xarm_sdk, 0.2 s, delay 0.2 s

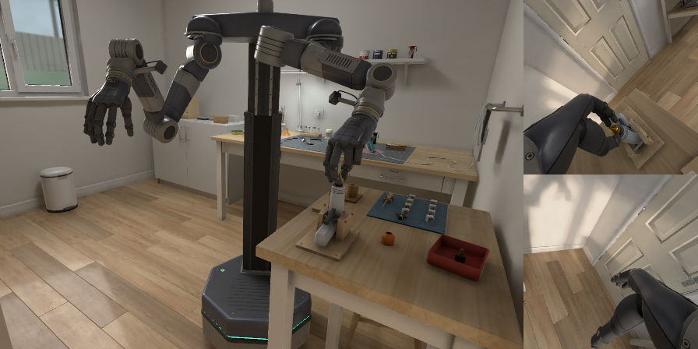R 473 -339 213, 0 0 -100, 100 0 0, 96, tips 15 -12 123, 21 106 124, 4 106 125, -13 107 122, -28 104 102. L 541 199 151, 0 0 -100, -73 68 0, 20, tips 15 -29 124, 24 -64 126, 6 -64 125, -10 -42 57, -22 -41 52. Base. Camera 1178 46 335, -96 -3 -28, -4 100 3
right.set_servo_cartesian([473.3, -339.5, 212.9, -179.9, -0.1, 90.0])
right.set_gripper_position(850)
right.move_thumb(14.9, -12.0, 123.1)
right.move_index(21.1, 105.6, 124.2)
right.move_middle(3.9, 106.3, 125.3)
right.move_ring(-12.5, 106.7, 121.6)
right.move_little(-28.1, 104.4, 102.2)
left.set_servo_cartesian([541.3, 199.4, 151.0, -179.8, -0.1, -133.0])
left.set_gripper_position(176)
left.move_thumb(15.3, -28.7, 124.4)
left.move_index(24.4, -63.6, 125.5)
left.move_middle(6.5, -63.6, 125.1)
left.move_ring(-9.9, -42.2, 57.1)
left.move_little(-21.9, -41.0, 51.5)
base.move(0.0, 0.0, 0.0)

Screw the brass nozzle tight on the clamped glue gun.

right.set_servo_cartesian([472.6, -339.1, 212.0, -179.8, -0.2, 90.0])
left.set_servo_cartesian([540.7, 199.8, 149.5, -180.1, 0.2, -93.9])
left.set_gripper_position(184)
left.move_thumb(15.4, -28.9, 124.4)
left.move_index(23.4, -65.1, 125.5)
left.move_middle(6.5, -63.9, 125.1)
left.move_ring(-9.8, -39.3, 64.4)
left.move_little(-21.6, -40.0, 56.6)
base.move(0.1, -0.1, 0.0)
